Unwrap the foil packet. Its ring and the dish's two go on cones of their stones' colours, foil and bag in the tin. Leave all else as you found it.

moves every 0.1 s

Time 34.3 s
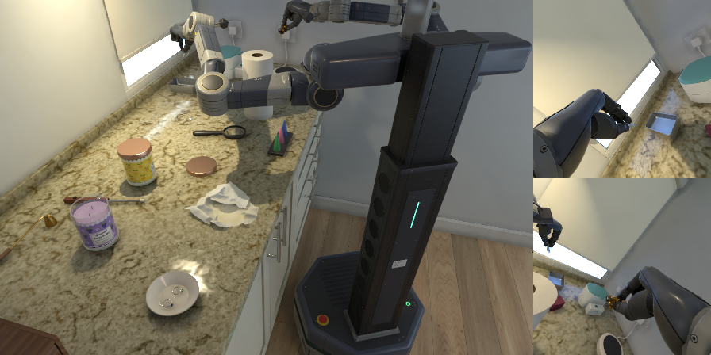C538 R519598607454576546446435554000t515537625i518549625m506545563r490543556l478542551e632585583 L426615600474588540548548427000t514459625i524451625m506449626r490457556l478458551e465610483

B517493460
B514495468
B510496477
B506497485
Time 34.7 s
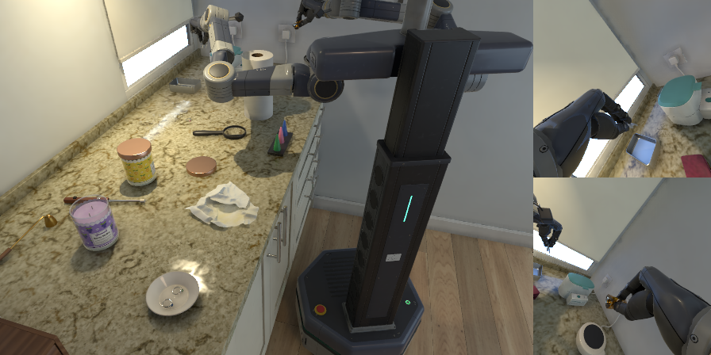C538 R531598620459576550451435559000t515537625i518550625m506545563r490543556l478542551e644584586 L438615621477588542541548423000t513459625i524451625m506449626r490457556l478458551e467610504

hold
hold
hold
hold
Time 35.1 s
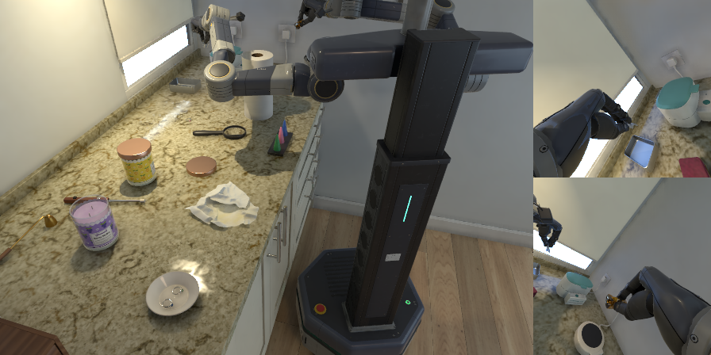C538 R532598619459576550451435559000t515537625i518550625m506545563r490543556l478542551e645585586 L439615621478588542541548422000t513459625i524451625m506449626r490457556l478458551e467610506

hold
hold
hold
hold
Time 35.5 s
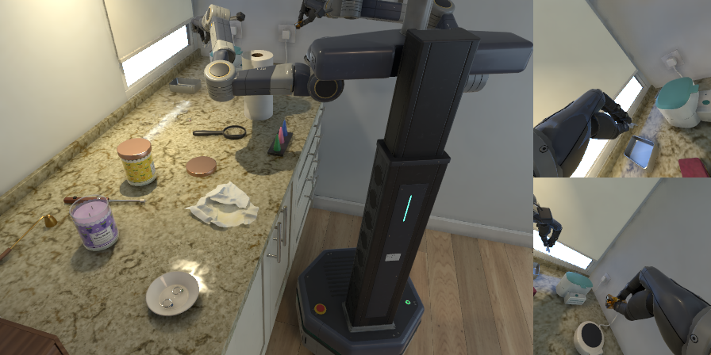C538 R532598620459576550452435559000t515537625i518550625m506545563r490543556l478542551e645585586 L439615622478588542541548422000t513459625i524451625m506449626r490457556l478458551e467610506

hold
L488514503499499500500
L474530507498497499500
R501500500 L469536509498497498500
